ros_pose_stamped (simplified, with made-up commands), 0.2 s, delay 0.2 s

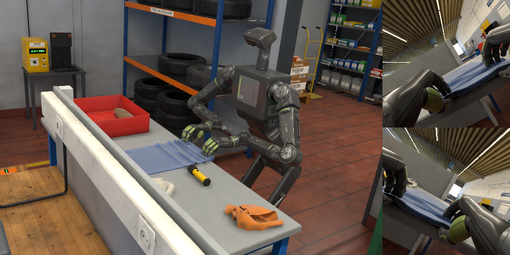R 396 -78 872, 68 18 -71, 72 0 70, 27, tips 15 26 123, 20 66 125, 4 70 125, -12 66 121, -27 68 109. L 392 70 872, 67 -18 -72, -73 0 -68, 10, tips 15 -31 125, 21 -57 125, 5 -56 125, -12 -54 121, -28 -56 109. Base. Camera 1439 1481 1670, -52 -78 -36, -84 53 8
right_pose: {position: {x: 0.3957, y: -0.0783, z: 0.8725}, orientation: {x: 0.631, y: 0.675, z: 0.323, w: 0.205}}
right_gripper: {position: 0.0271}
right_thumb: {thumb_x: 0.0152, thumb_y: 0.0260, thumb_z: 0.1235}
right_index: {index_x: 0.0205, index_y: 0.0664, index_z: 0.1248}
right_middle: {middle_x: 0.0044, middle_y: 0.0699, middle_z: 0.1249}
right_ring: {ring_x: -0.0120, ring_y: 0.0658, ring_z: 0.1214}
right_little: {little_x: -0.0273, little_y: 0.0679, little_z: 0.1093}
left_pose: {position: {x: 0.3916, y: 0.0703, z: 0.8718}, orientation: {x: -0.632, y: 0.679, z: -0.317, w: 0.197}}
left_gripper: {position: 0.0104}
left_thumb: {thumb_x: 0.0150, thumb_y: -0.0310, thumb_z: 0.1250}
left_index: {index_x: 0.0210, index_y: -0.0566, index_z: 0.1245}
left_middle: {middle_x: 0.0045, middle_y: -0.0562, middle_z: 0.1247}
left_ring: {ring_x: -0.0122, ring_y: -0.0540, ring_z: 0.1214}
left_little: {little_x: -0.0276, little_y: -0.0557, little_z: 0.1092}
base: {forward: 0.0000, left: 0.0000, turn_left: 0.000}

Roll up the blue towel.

right_pose: {position: {x: 0.3955, y: -0.0783, z: 0.8729}, orientation: {x: 0.635, y: 0.678, z: 0.315, w: 0.196}}
right_gripper: {position: 0.0205}
right_thumb: {thumb_x: 0.0153, thumb_y: 0.0320, thumb_z: 0.1235}
right_index: {index_x: 0.0205, index_y: 0.0656, index_z: 0.1247}
right_middle: {middle_x: 0.0044, middle_y: 0.0691, middle_z: 0.1248}
right_ring: {ring_x: -0.0120, ring_y: 0.0642, ring_z: 0.1214}
right_little: {little_x: -0.0273, little_y: 0.0670, little_z: 0.1093}
left_pose: {position: {x: 0.3923, y: 0.0710, z: 0.8733}, orientation: {x: -0.634, y: 0.682, z: -0.310, w: 0.193}}
left_gripper: {position: 0.0000}
left_thumb: {thumb_x: 0.0161, thumb_y: -0.0418, thumb_z: 0.1224}
left_index: {index_x: 0.0210, index_y: -0.0553, index_z: 0.1245}
left_middle: {middle_x: 0.0045, middle_y: -0.0560, middle_z: 0.1247}
left_ring: {ring_x: -0.0122, ring_y: -0.0530, ring_z: 0.1214}
left_little: {little_x: -0.0276, little_y: -0.0547, little_z: 0.1092}
base: {forward: 0.0003, left: 0.0000, turn_left: 0.000}
